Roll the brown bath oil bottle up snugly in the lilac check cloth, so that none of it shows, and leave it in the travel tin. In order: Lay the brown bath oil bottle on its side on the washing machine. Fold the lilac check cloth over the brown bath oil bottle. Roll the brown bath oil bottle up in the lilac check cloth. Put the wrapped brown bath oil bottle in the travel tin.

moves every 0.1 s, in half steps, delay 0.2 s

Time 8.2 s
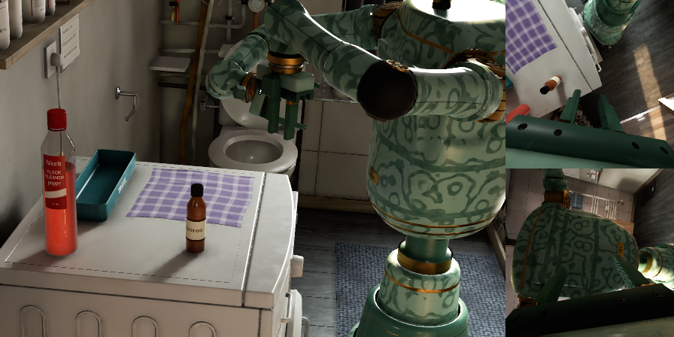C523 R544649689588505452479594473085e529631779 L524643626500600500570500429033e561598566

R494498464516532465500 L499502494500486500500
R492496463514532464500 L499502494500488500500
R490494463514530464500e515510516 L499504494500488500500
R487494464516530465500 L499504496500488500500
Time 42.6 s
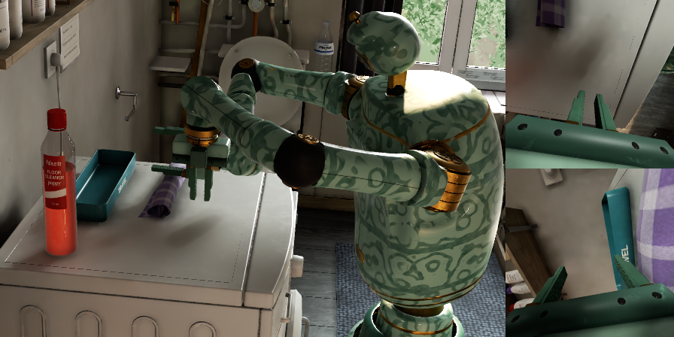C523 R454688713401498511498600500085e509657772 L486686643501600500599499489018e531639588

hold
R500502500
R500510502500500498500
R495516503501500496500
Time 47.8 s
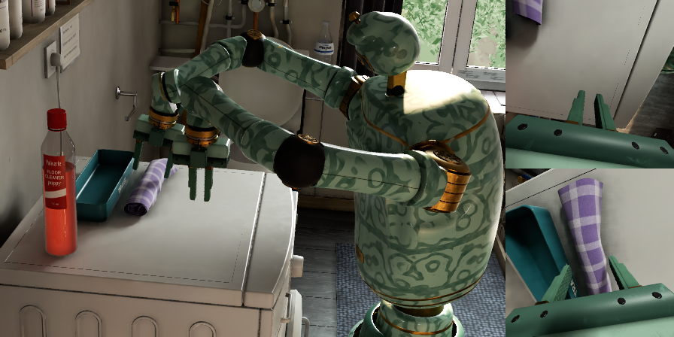C523 R454705713483598502598517489066e510638766 L486686643501600500599499489018e531639588

R500524500
R502512500
hold
hold
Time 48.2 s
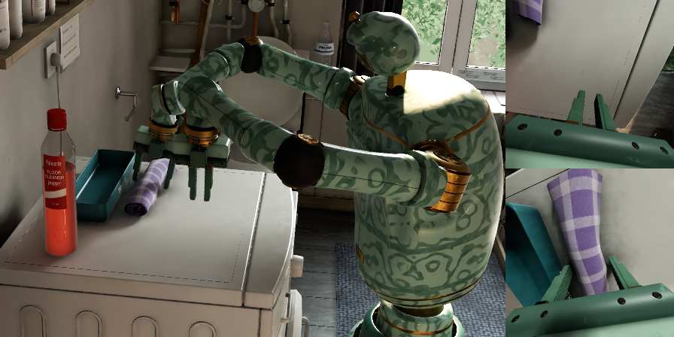C523 R454711713483598502598517489066e509641766 L486686643501600500599499489018e531639588

hold
R500498500500500500469
hold
hold
hold
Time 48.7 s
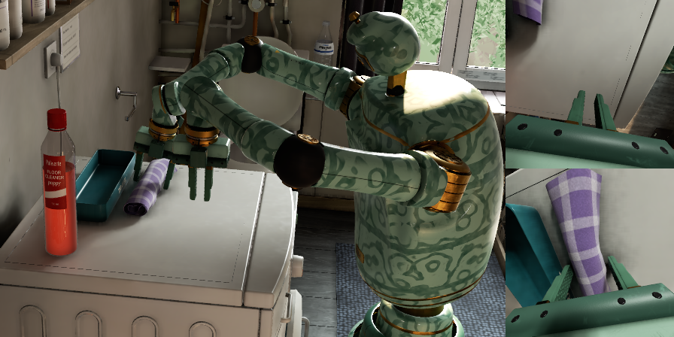C523 R454710713483598502598517489043e509641766 L486686643501600500599499489018e531639588

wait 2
R496486499500500500490
R492468498
R486448497
R480432496500498502500
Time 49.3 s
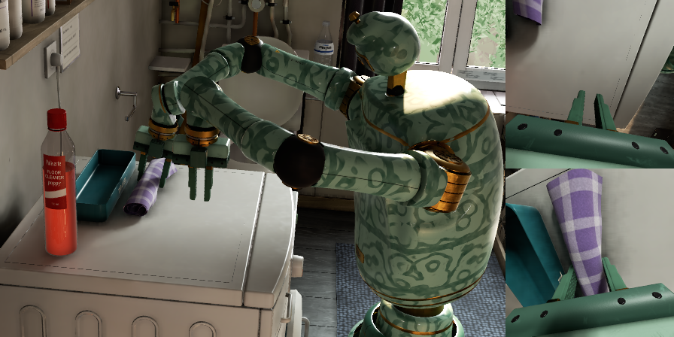C523 R453707713483598502598517489043e509640765 L486686643501600500599499489018e531639588

R466430495499498504500
R453438492501500504500
R437456490501500504500
R425472488501498506500
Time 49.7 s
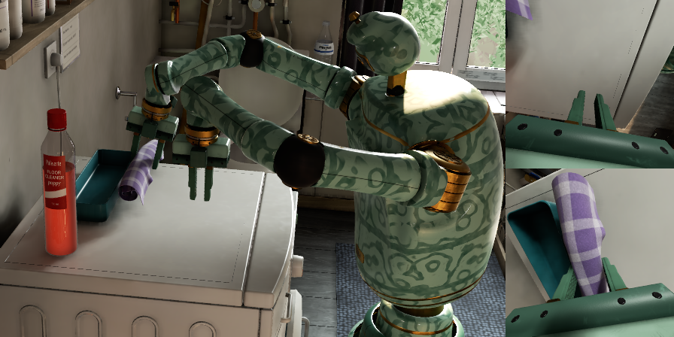C523 R445693712481598502598519490043e508636760 L486686643501600500599499489018e531639588

R423490487501498506500
R428496490500498508500
R446500492
R466500495
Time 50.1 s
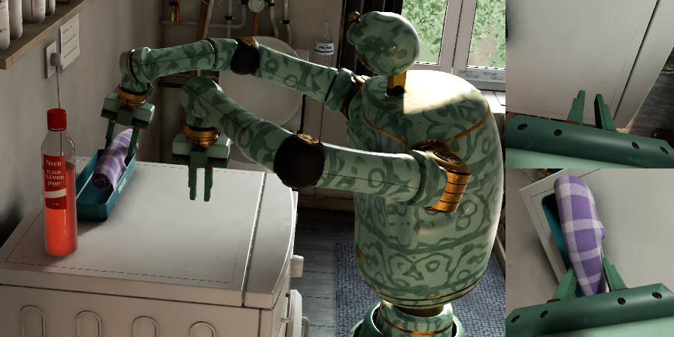C523 R429690709478598502597522492043e504640743 L486686643501600500599499489018e531639588

R484500499
hold
hold
R500498500
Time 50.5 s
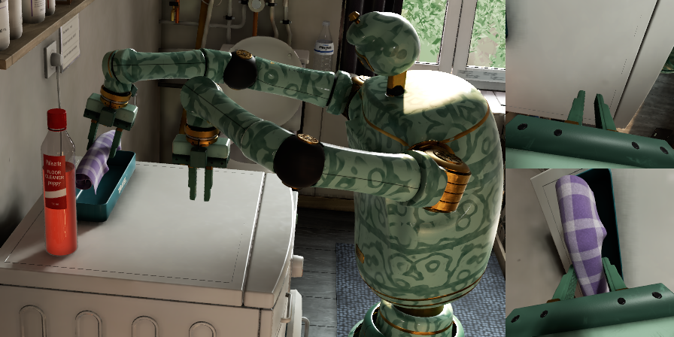C523 R424690708477597502597524492043e503643736 L486686643501600500599499489018e531639588

hold
hold
R502498500500500502500
hold
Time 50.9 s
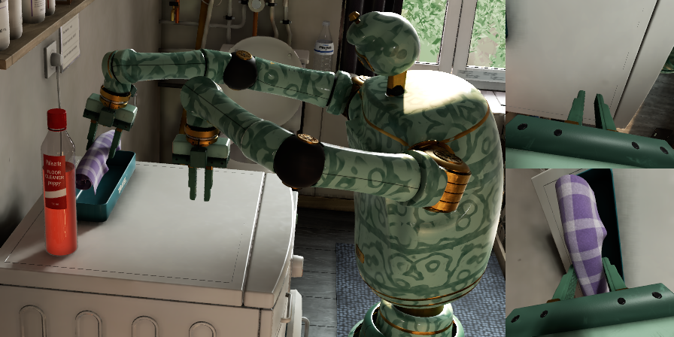C523 R424690708476597502597524492043e503643736 L486686643501600500599499489018e531639588

hold
hold
hold
hold
hold
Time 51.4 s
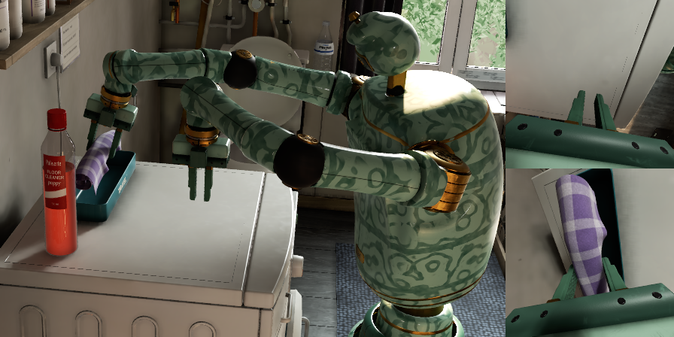C523 R424690708476597502597524492043e503643737 L486686643501600500599499489018e531639588

R502514500500500498500
R502532500499500496500
R502548500499500496500
R502556500499500496500e495524495
R504552501499500494500e497524487
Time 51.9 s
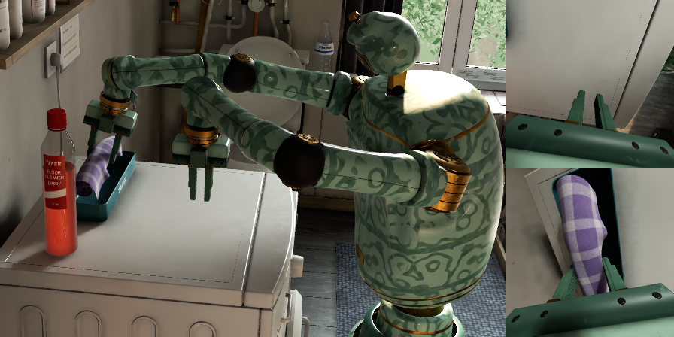C523 R424697708478598502597522492043e502646736 L486686643501600500599499489018e531639588

R504542501e495524487
R502532498500500498500e497518493
R502524500
R502512500
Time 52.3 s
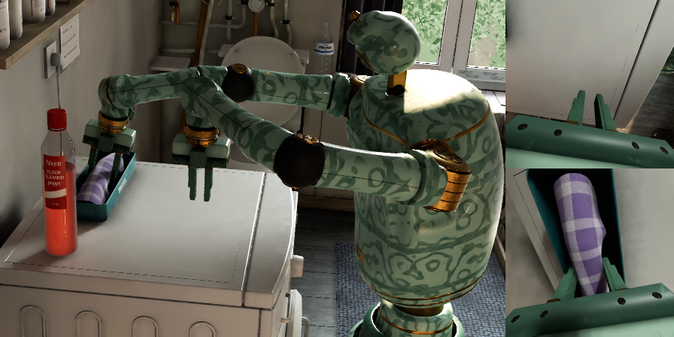C523 R425708708482598502598518492043e502651734 L486687643501600500599499489018e531639588

R500502500498500500500
hold
hold
R502500500502500500510
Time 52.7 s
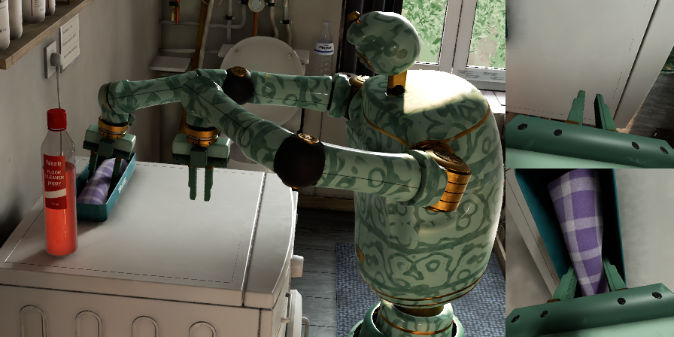C523 R425709708482598501598518492043e502653734 L486686643501600500599499489018e531639588

hold
hold
hold
R500496500
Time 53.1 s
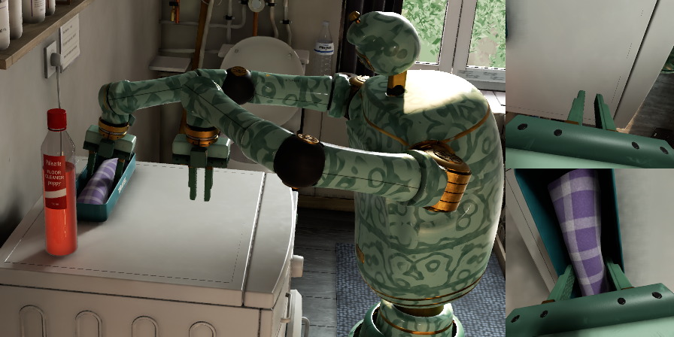C523 R425709708482598502598518492053e502652734 L486686643501600500599499489018e531639588

R502482500
R506466499
R514450501
R521440507
R540444523
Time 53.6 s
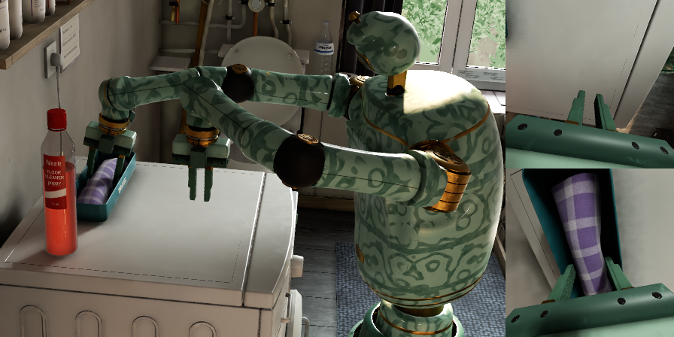C523 R426704708482598502598518492053e502648737 L486686643501600500599499489018e531639588

R563452540e522446603
R576458554e537448612
R580462554e543458604
R575466551e542470587
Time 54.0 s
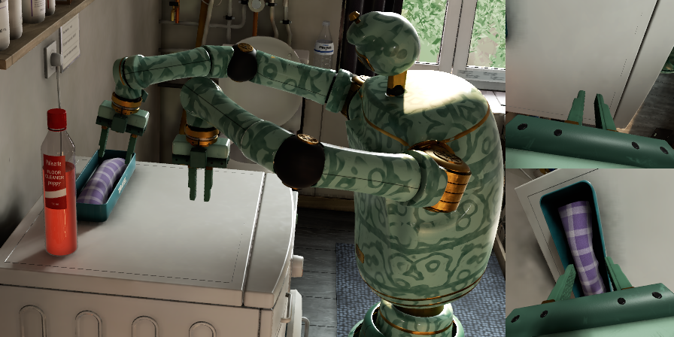C523 R438691716481598502598519492053e507637758 L486686643501600500599499489018e531639588

R568470546e542476571
R552476534
R534488524
R516496512
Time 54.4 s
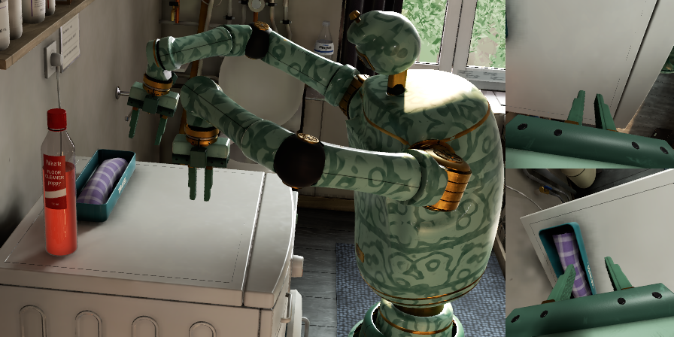C523 R453685726481598502598519492053e516632774 L486686643501600500599499489018e531639588

hold
hold
hold
hold
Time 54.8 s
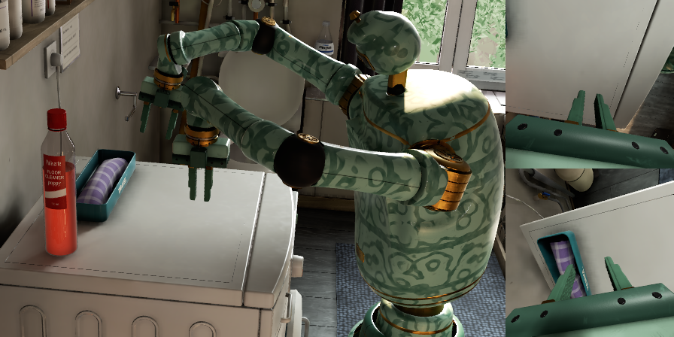C523 R454684728482598502598518492053e517631776 L486686643501600500599499489018e531639588

hold
hold
R500498500
hold
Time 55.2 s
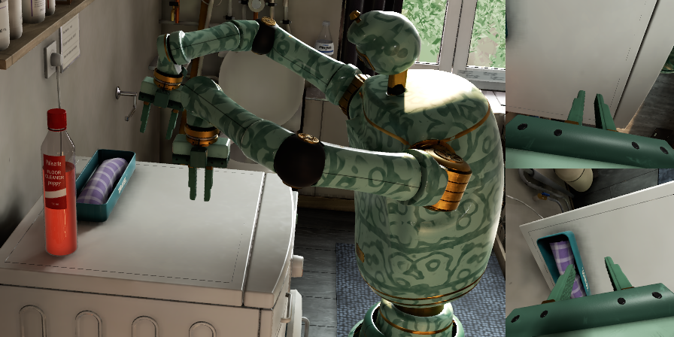C523 R454684728482598502598518492053e517631776 L486686643501600500599499489018e531639588

hold
hold
hold
hold
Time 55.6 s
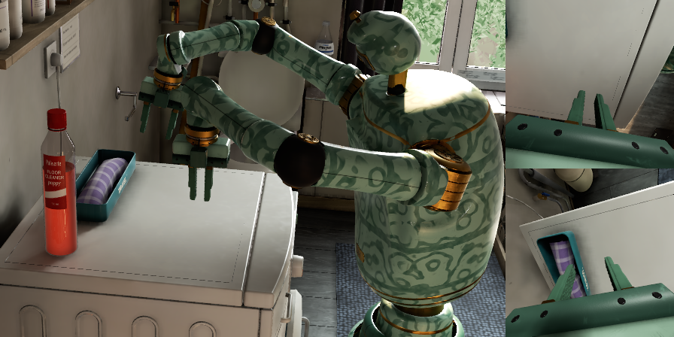C523 R454684728482598502598518492053e517631776 L486686643501600500599499489018e531639588

done
